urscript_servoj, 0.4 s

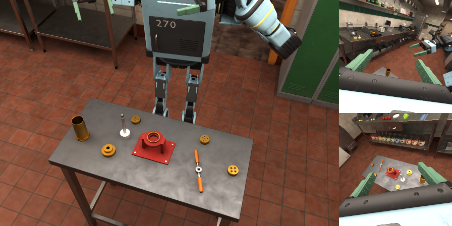R joints 33 110 14 137 -74 45 32, 364 -269 520, 76 41 -51, 45 -89 -5, 110. L joints 95 40 -40 125 81 -52 -153, 380 32 610, 42 -90 -11, -91 -42 -1, 110. Torso joints 509. Base. Camera 1320 166 1140, -65 -10 -76, -17 99 1
servoj([0.5737, 1.9173, 0.2366, 2.3837, -1.2938, 0.7866, 0.5540]) # right
rq_move(0) # right
servoj([1.6502, 0.7000, -0.7068, 2.1875, 1.4172, -0.9141, -2.6723]) # left
rq_move(0) # left
set_torso([0.509])
set_base([0.000, 0.000, 0.0000])

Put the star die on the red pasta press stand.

servoj([0.5665, 1.9262, 0.2443, 2.3853, -1.2928, 0.7798, 0.5596]) # right
servoj([1.6478, 0.7054, -0.7028, 2.1890, 1.4227, -0.9126, -2.6759]) # left
set_base([0.001, -0.047, 0.0322])
